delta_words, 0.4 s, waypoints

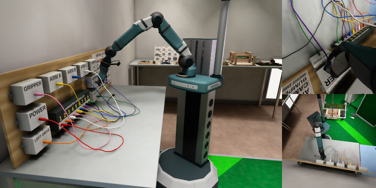R -296 335 1297, -46 70 55, -13 56 -82, 0, tips 18 37 105, 20 52 107, 6 45 62. Base. Camera 491, 0 31 95, 100 1 0

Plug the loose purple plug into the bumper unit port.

R left 9 up 3 away 1 ccw 1 open 1t501514493i502487491m500499501 B500500500
